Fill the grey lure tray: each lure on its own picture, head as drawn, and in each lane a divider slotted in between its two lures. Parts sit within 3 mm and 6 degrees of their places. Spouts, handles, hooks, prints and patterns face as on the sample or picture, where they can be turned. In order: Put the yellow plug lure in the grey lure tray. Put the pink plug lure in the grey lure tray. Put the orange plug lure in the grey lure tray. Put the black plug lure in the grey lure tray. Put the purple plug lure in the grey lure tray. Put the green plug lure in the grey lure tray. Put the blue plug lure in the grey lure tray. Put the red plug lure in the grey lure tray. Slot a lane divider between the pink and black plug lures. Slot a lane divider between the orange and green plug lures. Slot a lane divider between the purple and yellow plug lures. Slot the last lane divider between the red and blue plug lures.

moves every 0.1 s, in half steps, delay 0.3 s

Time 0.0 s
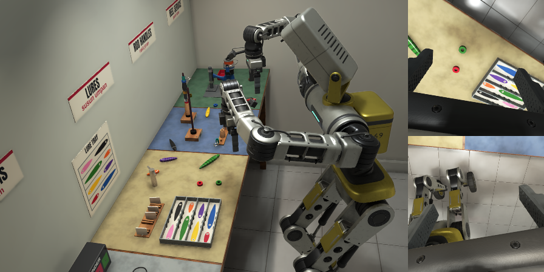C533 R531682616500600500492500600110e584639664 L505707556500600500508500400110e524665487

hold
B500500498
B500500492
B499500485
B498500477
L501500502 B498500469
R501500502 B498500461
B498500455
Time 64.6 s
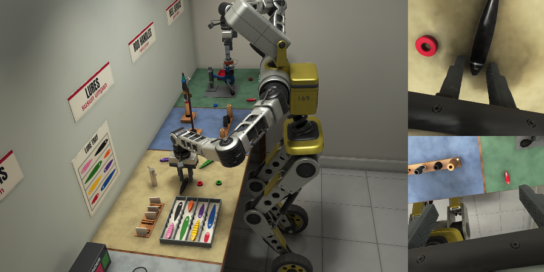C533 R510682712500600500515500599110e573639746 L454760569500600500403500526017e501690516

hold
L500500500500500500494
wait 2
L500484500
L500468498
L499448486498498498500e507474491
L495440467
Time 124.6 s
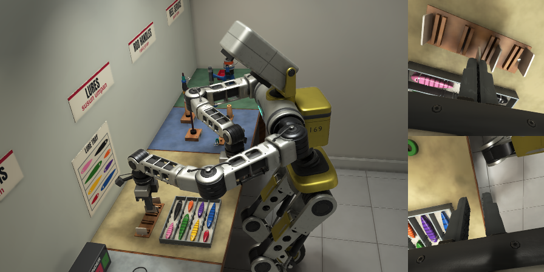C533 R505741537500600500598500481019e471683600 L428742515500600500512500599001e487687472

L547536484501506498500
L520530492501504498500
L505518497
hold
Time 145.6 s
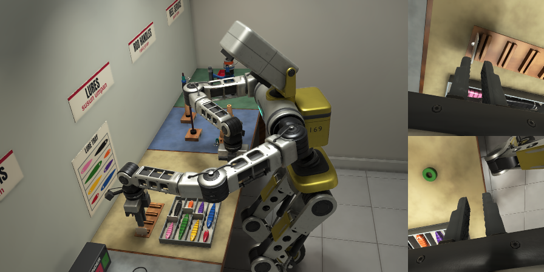C533 R504741549500600500598500481019e469682612 L417747498501600500515500599016e485689475

hold
L501506498500502500500
L501514498500504500500
L500524500
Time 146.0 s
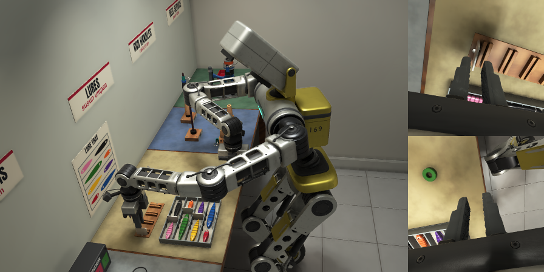C533 R504741549500600500598500481019e469682612 L417748498500600500515500599016e485689475

L500530500
L500526500
L500518500
L500510500
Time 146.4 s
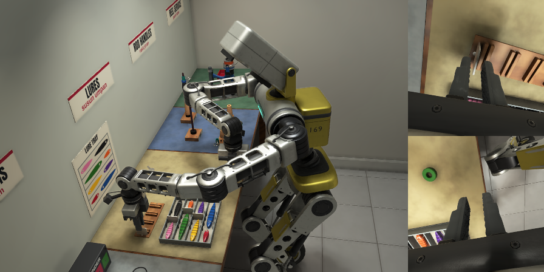C533 R504741549500600500598500481019e469682612 L417752497500600500517500599016e485691476

L500506500
hold
hold
L500500500499500502484
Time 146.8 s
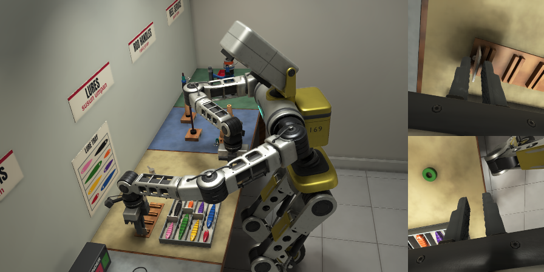C533 R504741549500600500598500481019e469682612 L417755497500600500517500599016e485692476

hold
L500500500500500500500
hold
L500500500
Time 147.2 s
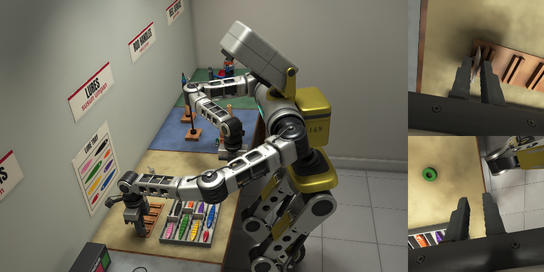C533 R504741549500600500598500481019e469682612 L417755497499600500517500599001e485692476

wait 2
L500486500
L503468499
L509446499
L523438501
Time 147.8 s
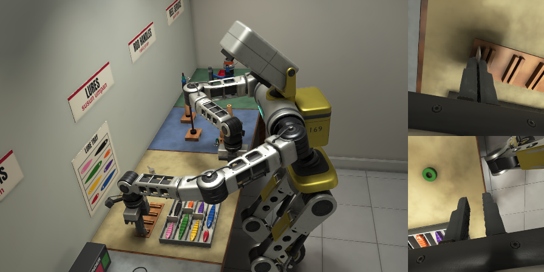C533 R504741549500600500598500481019e469682612 L417754497500600500517500599001e485692476

L557450500501502498500
L587468498e551484424
L606482498e560488421
L612492500500502500500
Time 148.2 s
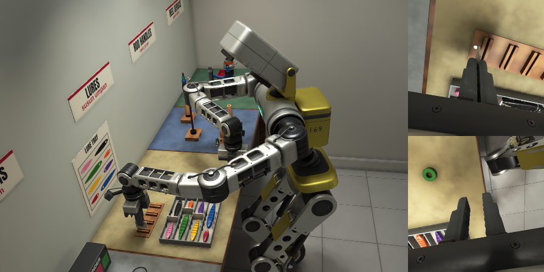C533 R504741549500600500598500481019e469682612 L420744498499600500517500599001e489687468

L612498500
L612502500501502498500
L612508500
L612514500
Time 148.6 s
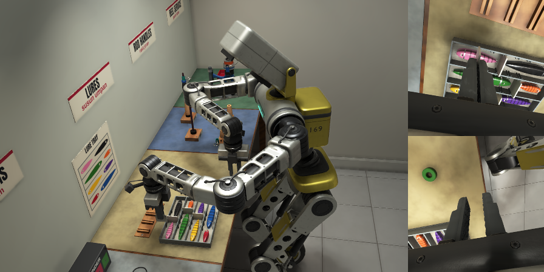C533 R504741549500600500598500481019e469682612 L443740497499600499519501598001e503686453

L602524498501502498500
L585534499
L552532501
L525524502
